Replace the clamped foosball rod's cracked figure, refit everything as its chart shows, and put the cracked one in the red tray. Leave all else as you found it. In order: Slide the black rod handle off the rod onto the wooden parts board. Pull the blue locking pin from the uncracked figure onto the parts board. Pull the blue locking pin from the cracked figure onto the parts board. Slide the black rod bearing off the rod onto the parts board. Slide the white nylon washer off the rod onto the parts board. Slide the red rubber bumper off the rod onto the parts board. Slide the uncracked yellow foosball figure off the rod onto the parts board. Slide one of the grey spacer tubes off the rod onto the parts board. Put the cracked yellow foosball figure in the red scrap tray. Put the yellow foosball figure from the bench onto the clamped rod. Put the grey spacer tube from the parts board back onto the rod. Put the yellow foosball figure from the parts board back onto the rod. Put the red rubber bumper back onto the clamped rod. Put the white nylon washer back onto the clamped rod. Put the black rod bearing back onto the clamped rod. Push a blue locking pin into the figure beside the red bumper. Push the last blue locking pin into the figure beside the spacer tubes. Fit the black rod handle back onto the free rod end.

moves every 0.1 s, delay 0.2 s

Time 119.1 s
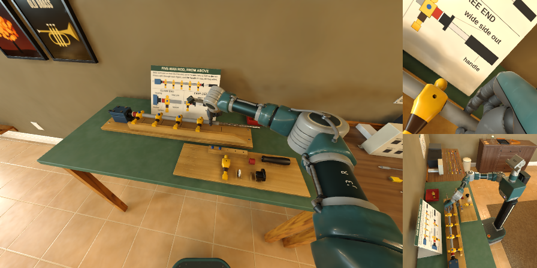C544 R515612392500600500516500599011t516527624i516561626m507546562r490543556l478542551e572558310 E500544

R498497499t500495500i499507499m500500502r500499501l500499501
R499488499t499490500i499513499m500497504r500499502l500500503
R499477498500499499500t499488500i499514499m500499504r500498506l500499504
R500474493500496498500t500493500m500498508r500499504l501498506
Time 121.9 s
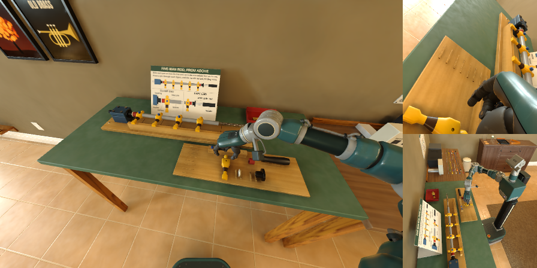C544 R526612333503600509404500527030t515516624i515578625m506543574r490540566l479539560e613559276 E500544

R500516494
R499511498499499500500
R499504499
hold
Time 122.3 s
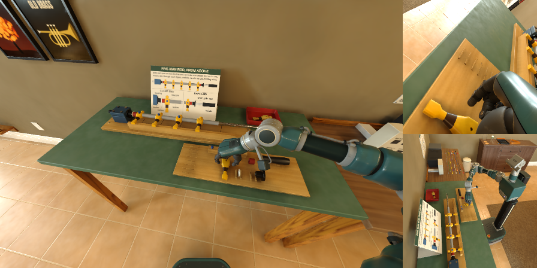C544 R527618329502600509402500518030t515516624i515578625m506543574r490540566l479539560e614560274 E500544

hold
hold
R499506500501500499500t500503500i500498500
R500513501t500505500i500496500
R500514500t500505500i500496500
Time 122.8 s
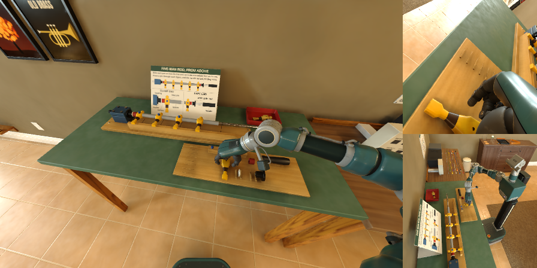C544 R527619329502600509402501518030t515516624i515578625m506543574r490540566l479539560e614561274 E500544

R499511500t500505500i500496500
R499506499t500504500i500496500
Rt500504500i500496500
Rt500504500i500496500
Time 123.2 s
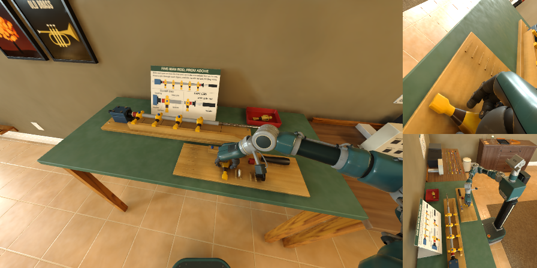C544 R527625329503600509402501517022t515521625i515573625m506543574r490540566l479539560e613563275 E500544

Rt500504500i500496500
Rt500505500i500496500
Rt500505500i500496500m500500501
Rt500505500i500496500
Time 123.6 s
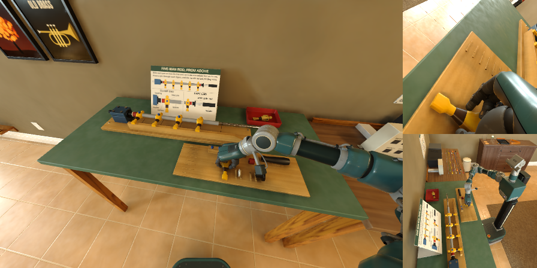C544 R527625329503600509402501517015t515526625i516569625m506543574r490540566l479539560e613563275 E500544

R499497499t500502499i500498499
R499488499t500507498i500493498m500500498r500500498l500501498
R500477500t501511497i501489497m500500497r500500497l501500497
R506469502t501511497l501500497
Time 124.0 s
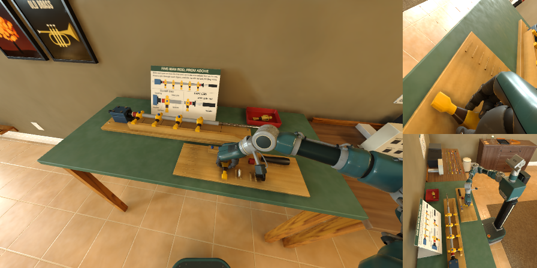C544 R527624329503600509402501517012t515528625i516567625m506543574r490540566l479539560e613563275 E500544

R514468506t501512497i501489498m500500497r500500497l501500497
R527478513499500500500i501489497m500500497r500500497
R539490519498500500500t501513497i502488497m500500497r500500497l500500498e507495488
R545497522497500501500i502487496m500500497r500500497l500500498e506497489
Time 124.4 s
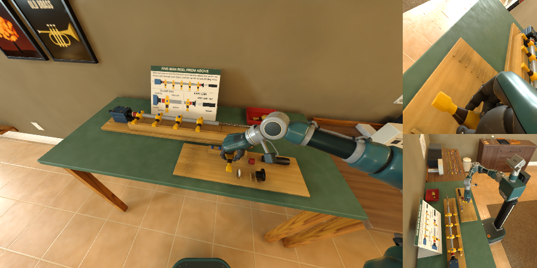C544 R532611332503600510402501517010t515530624i515566625m506543570r490540562l479539556e615559273 E500544

R546499523t501514496m500500497l500500498e503500494
R546500522498500500500i501487496m500500497r500501497l500501498e501501498
R546500522t501515495i501487496m500500497l500501498
R546500522499500500500i502486496m500500497
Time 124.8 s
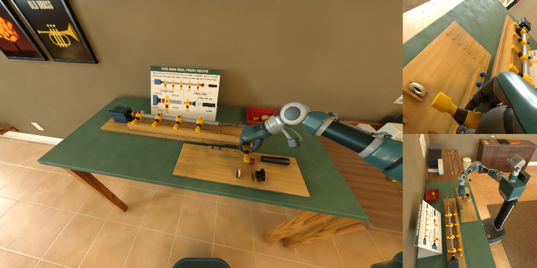C544 R552610341501600506402500517010t515530624i516566625m506544567r490540559l479539554e617558269 E500544

R545501523498500500500t501516495i502485496m500501498r499501499l500501499
R540501530498499499500t502517495i503483495l500501499
R534502536498498499500t502518494i503482494m500501499r500501499
R522503540499498499500t502519494i503481494r500501499l500501499e474501539
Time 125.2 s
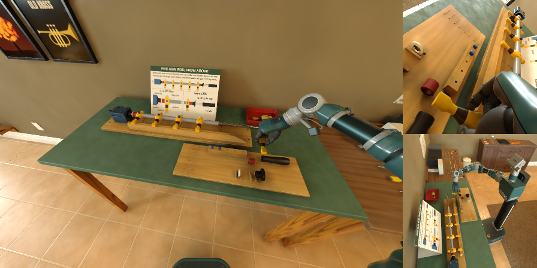C544 R572610352501600503402500517010t515530624i515566625m506544563r490541557l478541552e616559270 E500544

R512504541499497499500e466500543
R504503532r500502499e467502539
R501502521500498499500e473502528
R499501509
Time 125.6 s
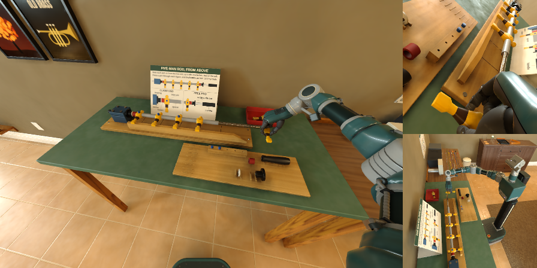C544 R581611369500600501401500513010t515530624i515566625m506545563r490542556l478542551e605559286 E500544

hold
R499498499
hold
hold
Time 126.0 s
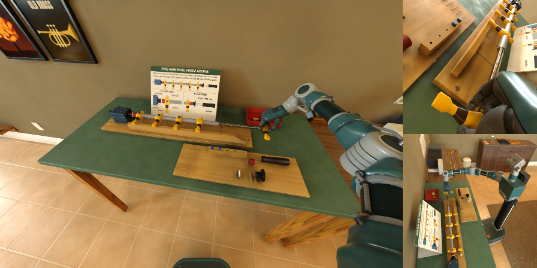C544 R582614373501600501401501512010t515530624i515566625m506545563r490543556l478542551e599561293 E500544

R497499498502500500500
R496499497503501500500
R494499498
R491499500501500500500
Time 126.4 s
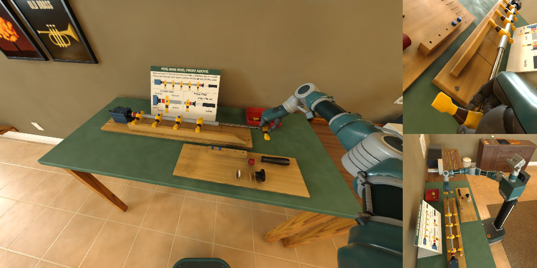C544 R581613373501600502401501512010t515530624i515566625m506545563r490543556l478542551e599561292 E500544

R488499501
R489499500
R494499499
R498499499
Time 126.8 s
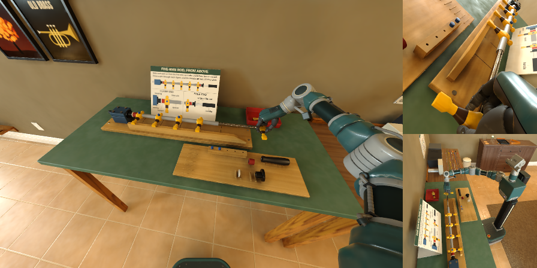C544 R578613373501600504401501513010t515530624i515566625m506545563r490543556l478542551e600561291 E500544

hold
hold
R492499500
R484499501
R476499503
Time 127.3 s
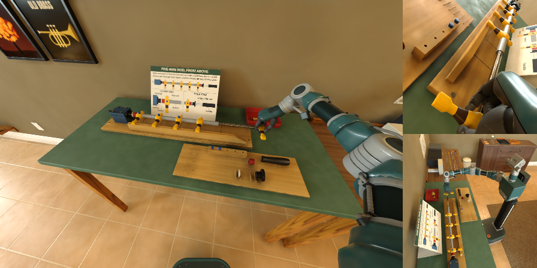C544 R577613373501600504401501513010t515530624i515566625m506545563r490543556l478542551e600561291 E500544

R469499504
R459499506500501500500e489499510
R453499507e486498512
R449499507501501500500e484498514
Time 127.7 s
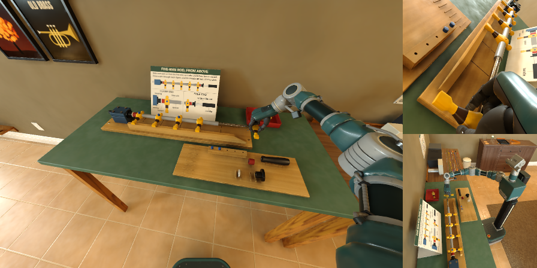C544 R568613375501600504401501513010t516530624i515565625m506545562r490543556l478542551e598562293 E500544

R449499507e481499516
R451499507500501500500e478502516
R455499506e478502515
R464499505
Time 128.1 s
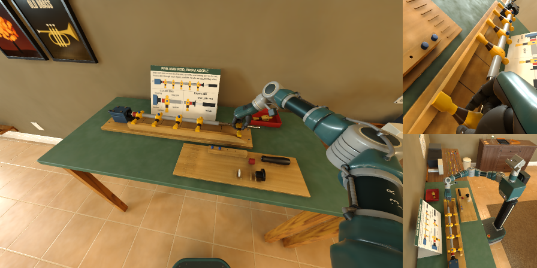C544 R547613379501600504401501514010t516530624i515565625m506545562r490543556l478542551e592560299 E500544

R475499503501501500500t500520494
R483499502
R487499500
R492499500
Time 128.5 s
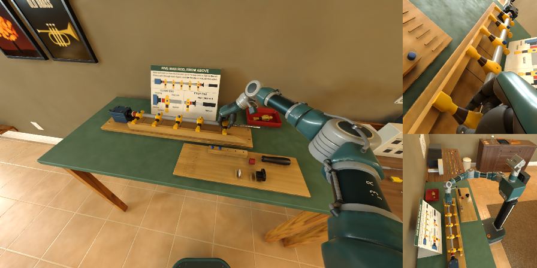C544 R532613382502600504401501515010t515530624i515565625m506545562r490543556l478542551e584560303 E500544

hold
hold
R499499499499500500500t501515496i502485496
R499499499498500500500t500505499i501495499
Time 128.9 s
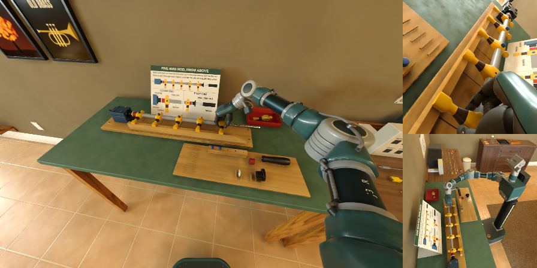C544 R528613382501600504401501516010t515530624i515566625m506545562r490543556l478542551e583560305 E500544

R499499499498499500500t500499500i500501500
Rt500499500i500501500
R499499499500500500500t500498500i500502500
R499498499t500498500i500502500
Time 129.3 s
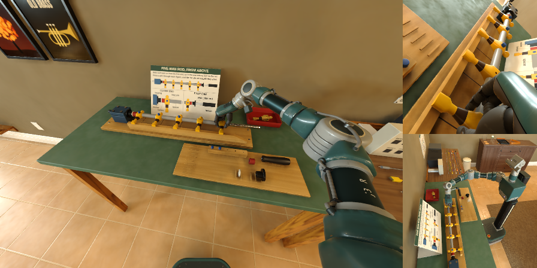C544 R528613382501600502401501515012t515529625i515567625m506545562r490543556l478542551e581560305 E500544

R500487498t500493500i500505500m500500502r500499501l500499501
R500476497501501500500t500488500i500510500m500499506r500499502
R502474494502504500500i500508500m500498507r500498506l501498505
R504478490502508499500i500504500m500499507r500499504l501499504
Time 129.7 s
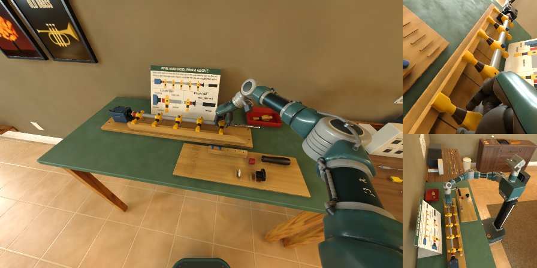C544 R528611382501600502401501515017t515526625i515570625m506545563r490543556l478542551e581560305 E500544

R508488486501513499500m500500506r500498506l501499506e524490486
R510498483500516500500r500499505l500499504e526492482
R511503481499518501500l500499504
R511504480499519501500
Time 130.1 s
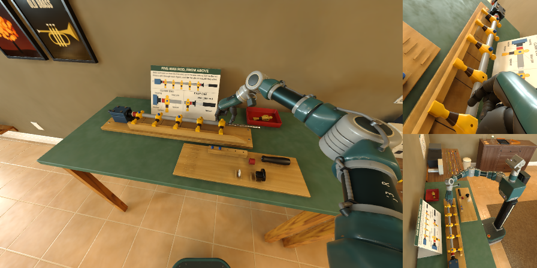C544 R530602379502600504404501527029t515516625i515578625m506543572r490541561l479540556e590555300 E500544

R510503480500519500500r500500501
R510504479500518500500
R511504480500518501500
R511504481499519501500m500500501
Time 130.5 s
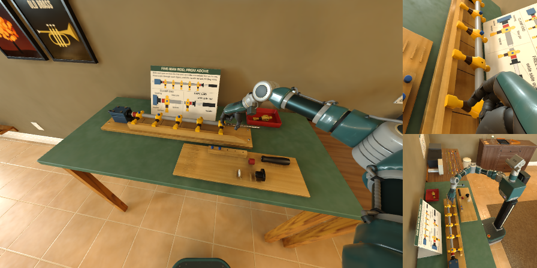C544 R535604371502600503415501553030t515515625i515577625m506543574r490540565l478539560e601553291 E500544

R511504480499519500500e514493482
R511503480500519500500
R511503480500519500500
R511504480499518500500
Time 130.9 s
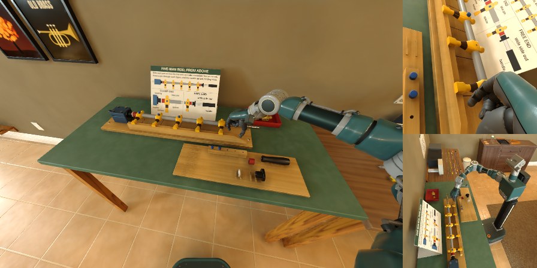C544 R541606363502600502433500574030t515515625i515577625m506543574r490540566l478539560e609551282 E500544

R511504481499518500500
R511504481500519500500
R511504480500519500500
R511504480499519500500
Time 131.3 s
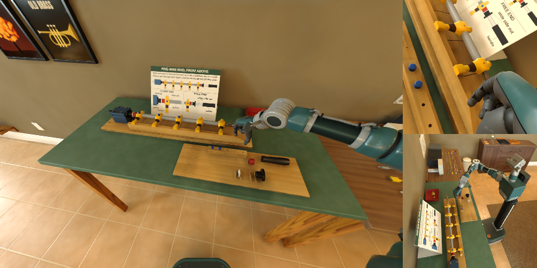C544 R546608354502600501456500590030t515515625i515577625m506543575r490540566l478539560e614550274 E500544

R511504480499519500500
R510504481500519500500
R511504481500518500500
R511504481499518500500
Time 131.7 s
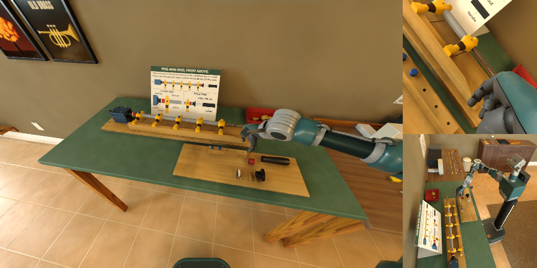C544 R551610346502600500483500599030t515515625i515577625m506543575r490540566l478539560e617552268 E500544

R509507483499516500500
R507511486500513500500
R504515491500508500500e501502497
R501516495e499501500
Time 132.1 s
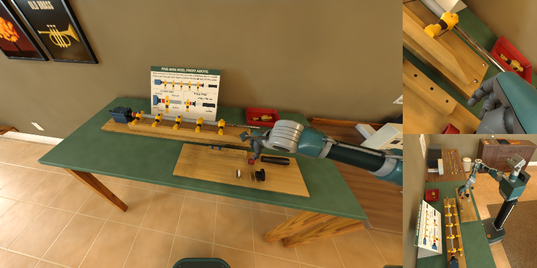C544 R556612339501600500510500599030t515515625i515577625m506543575r490540566l478539560e619553264 E500544

R499511498499501499500
hold
R499499499500500500500
hold
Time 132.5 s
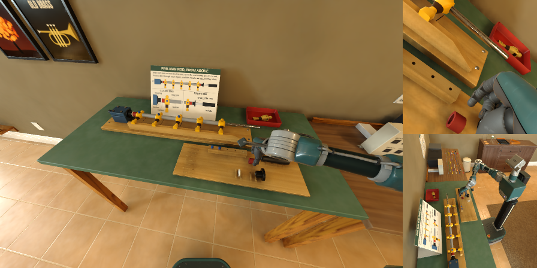C544 R558617336501600500518500598030t515515625i515577625m506543575r490540566l478539560e619553264 E500544

R499501499t500503500i500497500
R499507499t500506500i500495500
R499512499i500495500
R499513498t500505500i500495500
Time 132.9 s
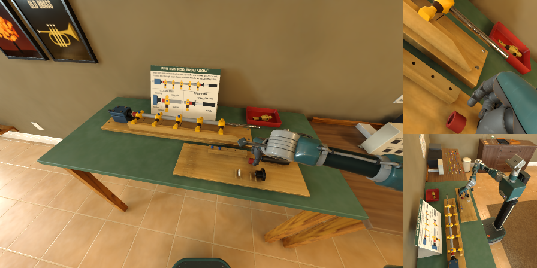C544 R558618336501600500518500598029t515516625i515577625m506543575r490540566l478539560e619554264 E500544

R499511498t500505500i500495500
R499506499t500505500i500495500
Rt500505500i500495500
Rt500505500i500495500
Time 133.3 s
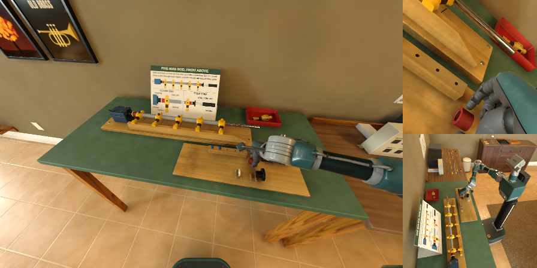C544 R558623336501600499518500598020t515522625i515571626m506543574r490540566l478539560e619555265 E500544

Rt500505500i500494500
Rt500503500i500499500
Rt500504499i500495499m500500499r500500499l500500499
Rm500500497r500500497l501500498
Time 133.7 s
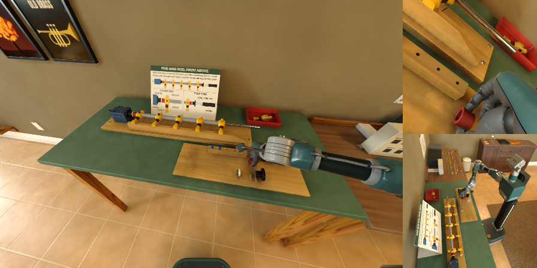C544 R558623336501600500518500598012t515527625i515566626m506543575r490540566l478539560e619556265 E500544

R499498499t500506498i500492498l501500497
R499489499i501493498m500500497r500500497
R500477500m500500497l500501498
R504469504m500500497r499501498
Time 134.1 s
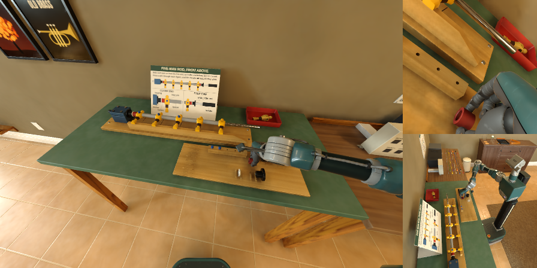C544 R558623336501600499518500598011t515528625i515565626m506544572r490540563l479539558e619555265 E500544

R509467511
R520477522
R529490532
R533499536e499497502
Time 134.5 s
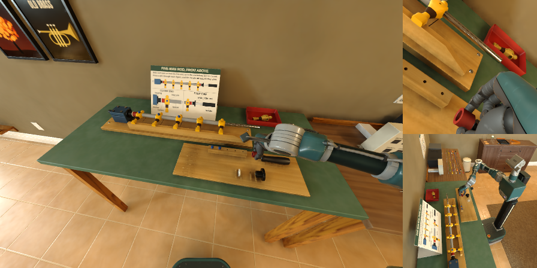C544 R560612339501600500518500598011t515528624i515564625m506544569r490541561l479540556e620553263 E500544

R532501538e497496507
R528501541501500500500
R523502544
R515504545
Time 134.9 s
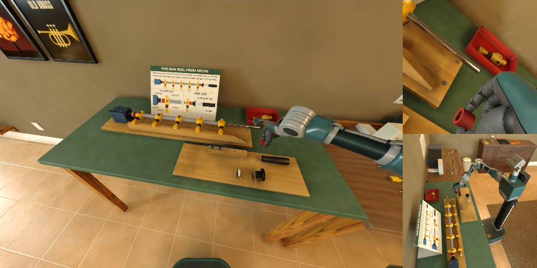C544 R574610354501600499518501598011t515528624i515564625m506544569r490541561l479540556e619551264 E500544

R507505542
R502504532
R500502520
R499500509
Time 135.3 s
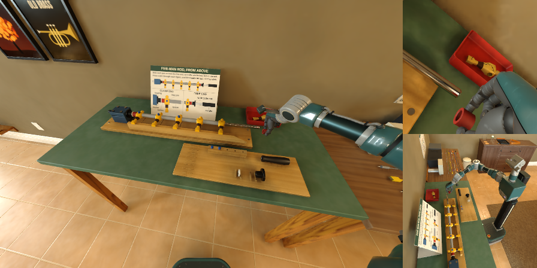C544 R581612373501600499517501598010t515528624i515564625m506544569r490541561l479540556e613552275 E500544

hold
hold
hold
R496500500501501500500
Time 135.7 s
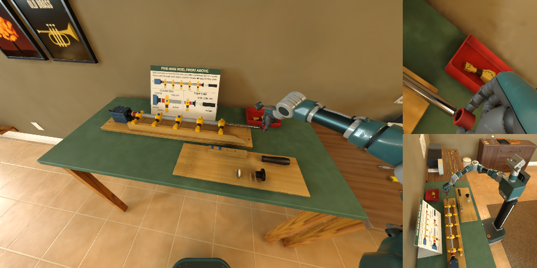C544 R582612379501600499518501598010t515528624i515564625m506544569r490541561l479540556e611552279 E500544

R494500500e497496504
R491499501e496498506
R490498501e496500506
R491500500
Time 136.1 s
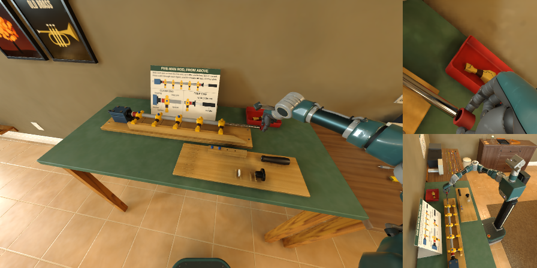C544 R581612379501600500518500598010t515528624i515564625m506544569r490541561l479540556e610551280 E500544

R491500499
R492499499t504506499l500500499
hold
hold
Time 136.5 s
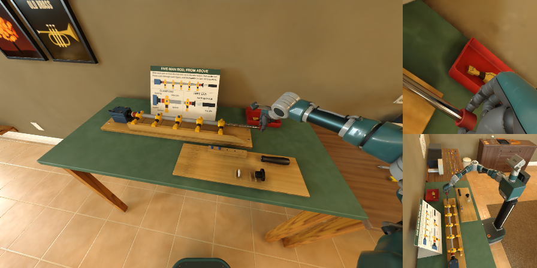C544 R578613380501600500519500598010t512529624i515565625m506544569r490541561l479540556e609552281 E500544

hold
hold
hold
R501499499t500506499
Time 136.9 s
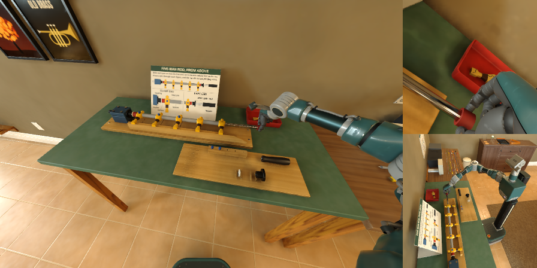C544 R577613380501600500518500598011t516528624i515565625m506544569r490541561l478540555e609552282 E500544

hold
hold
hold
R492499500500501499500
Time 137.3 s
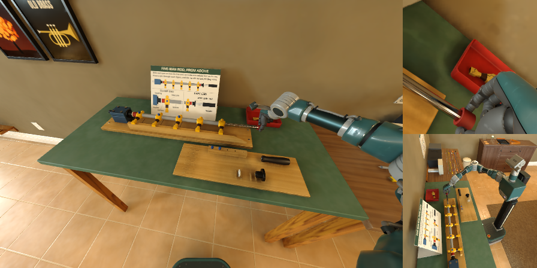C544 R577613380501600500518500598011t516528625i515565625m506544569r490541561l478540555e609552281 E500544

R484499501500501498500
R475499503
R469499504
R460500506t499506499
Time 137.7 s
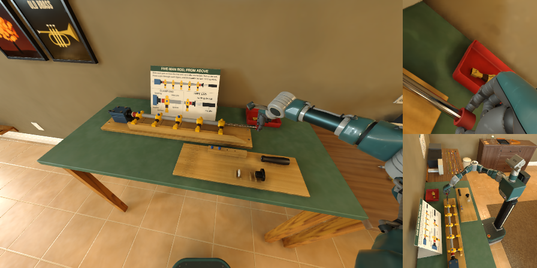C544 R574613380502600500519499598011t516528625i515565625m506544569r490541561l478540555e608552283 E500544

R452499507e475496526
R448499508
R450499507
R460500505
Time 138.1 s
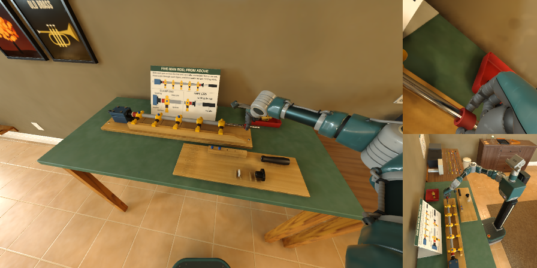C544 R558613383502600500519499598011t515528625i515565625m506544569r490541561l478540555e600551292 E500544

R471499504
R481499502
R486500501500500500500
R492500500
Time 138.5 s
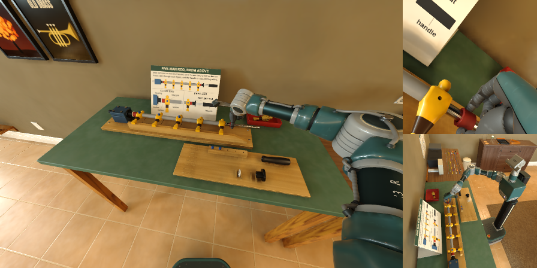C544 R541613386503600500519499598011t514528625i515565625m506544569r490541561l478540555e590551300 E500544

hold
hold
hold
hold
hold
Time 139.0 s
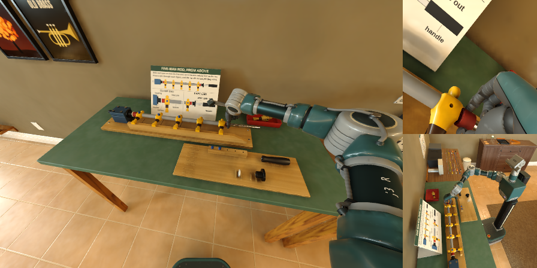C544 R537613387502600500519499598011t515528625i515565625m506544569r490541561l478540555e588551302 E500544

R498499499
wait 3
R497500499
R496500499
hold
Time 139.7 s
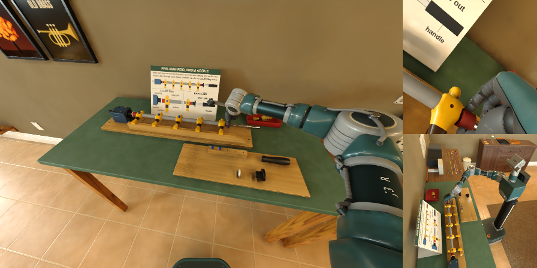C544 R537613387502600500519499598011t514528625i515565625m506544569r490541561l478540555e587551302 E500544

hold
hold
R499499499500500501500t501503499i501497499
R499499499500500502500t500499500i500499500
Ri500501500
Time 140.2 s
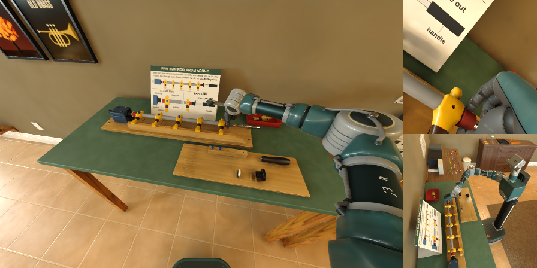C544 R536613387502600500519499598011t514528625i515565625m506544569r490541561l478540555e587551302 E500544

Rt500498500i500502500
Rt500498500i500502500
R499498499t500497500i500503500
R499487498t500492500i500508500m500500502r500500502l500500502e499491500
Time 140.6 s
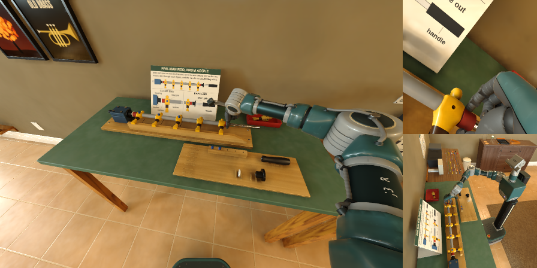C544 R536613387501600500519500598014t514526625i515567626m506544569r490541561l478540555e587552302 E500544

R499476496500500499500t501489500i500511500m500499503
R500474485m500499503
R501480472500501499500m500500503r500500502l500500502
R503491458m500501503r500500502
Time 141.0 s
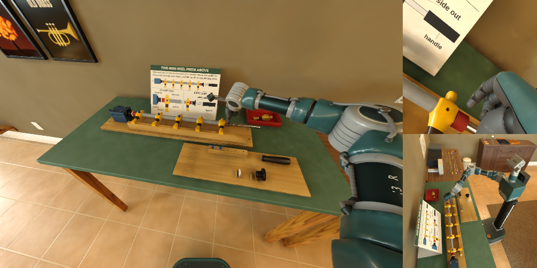C544 R536605386501600500519500598028t515517625i515576626m506543571r490541562l478540557e588548301 E500544

R503502449r500500502e526498479
R503508445r500500502l501500501e525499478
R503509444499501500500
R503510444r500499501
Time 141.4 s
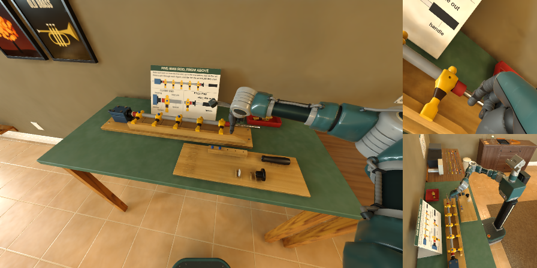C544 R537604367502600501520499598032t515514625i515579626m506544574r490541565l478540558e597546294 E500544

R503509445l501499501
R503509445499501500500e519506478
R503510445e516504479
R502513449e516506480
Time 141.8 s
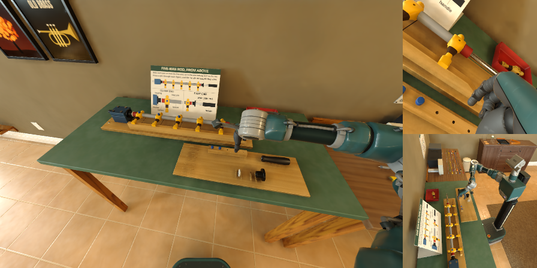C544 R539608344501600501521499598032t515514625i515579626m506544574r490540566l479539560e607548284 E500544

R502516456500501501500e511510483
R501518472
R500518487499500500500
R499512496
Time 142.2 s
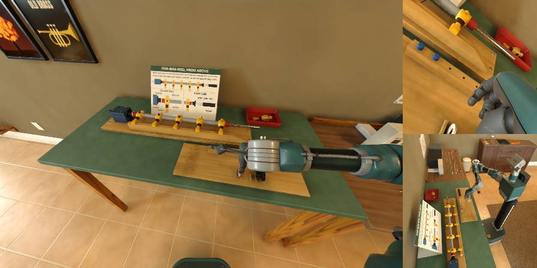C544 R540614324500600501523499597032t515514625i515579626m506544574r490540566l479539560e613550277 E500544

hold
hold
hold
R498506499t500501500i500499500
R498512499500499500500t500505499i500495499m500500499r500500499l500500499
